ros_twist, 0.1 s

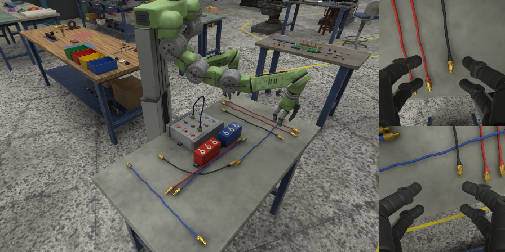R 672 -221 179, -4 13 -99, 70 71 6, 55, tips 18 -35 147, 18 35 146, -18 35 147, -18 -35 147. L 389 59 140, 7 -4 -100, -63 -78 -1, 54, tips 18 35 147, 18 -35 146, -18 -36 146, -18 35 146. Base. Camera 428 -1247 852, -19 77 -60, 97 24 -1

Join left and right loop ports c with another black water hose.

right_twist: {linear: {x: 0.003, y: 0.003, z: -0.001}, angular: {x: 0.00, y: 0.00, z: 0.00}}
right_gripper: {position: 0.055}
right_thumb: {thumb_x: 0.000, thumb_y: 0.000, thumb_z: 0.000}
right_index: {index_x: 0.000, index_y: 0.000, index_z: 0.000}
right_middle: {middle_x: 0.000, middle_y: 0.000, middle_z: 0.000}
right_ring: {ring_x: 0.000, ring_y: 0.000, ring_z: 0.000}
left_twist: {linear: {x: 0.002, y: 0.003, z: -0.001}, angular: {x: 0.00, y: 0.00, z: 0.00}}
left_gripper: {position: 0.054}
left_thumb: {thumb_x: 0.000, thumb_y: 0.000, thumb_z: 0.000}
left_index: {index_x: 0.000, index_y: 0.000, index_z: 0.000}
left_middle: {middle_x: 0.000, middle_y: 0.000, middle_z: 0.000}
left_ring: {ring_x: 0.000, ring_y: 0.000, ring_z: 0.000}
cmd_vel: {linear: {x: 0.126, y: 0.055}, angular: {z: 0.25}}
